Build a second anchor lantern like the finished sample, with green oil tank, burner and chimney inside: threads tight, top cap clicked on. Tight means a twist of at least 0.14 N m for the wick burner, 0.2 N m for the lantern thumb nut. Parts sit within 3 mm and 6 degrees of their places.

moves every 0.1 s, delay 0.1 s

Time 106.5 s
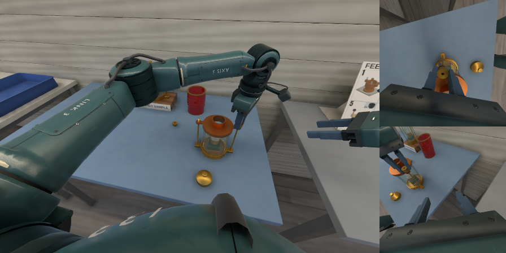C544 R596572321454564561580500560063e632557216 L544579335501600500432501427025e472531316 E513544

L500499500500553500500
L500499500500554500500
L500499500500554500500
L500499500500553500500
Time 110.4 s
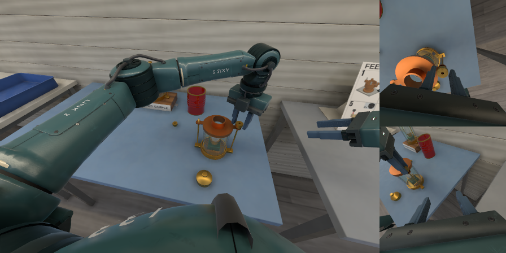C544 R596572321454564561580500560063e633557217 L545578335501600501580500440032e472531316 E513544

L500499500500446500500
L499500500500446500500
L499500500500447500500
L500500500500447500500
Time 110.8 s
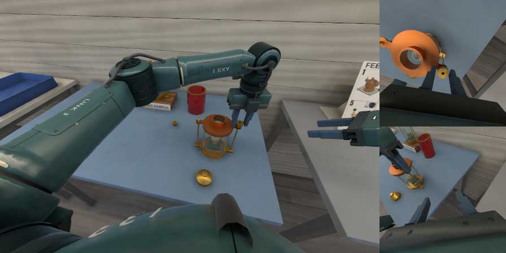C544 R596571321454564561580500560063e632558217 L544578335501600500599499514032e472531316 E513544

L500500500500447500500
L500500500500447500500
L500500500500447500500
L500500500500454500486
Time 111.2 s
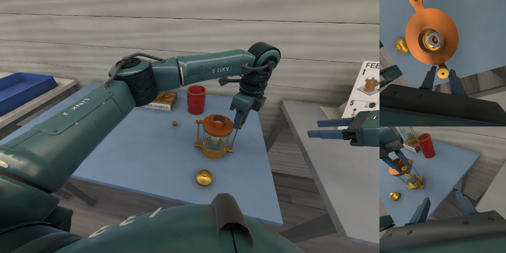C544 R596571321454564561580500560063e632558217 L544578335501600501561499579032e472531316 E513544

L500500500500490500500
L500500500500529500500
L500500500500549500500
L500500500500553500500
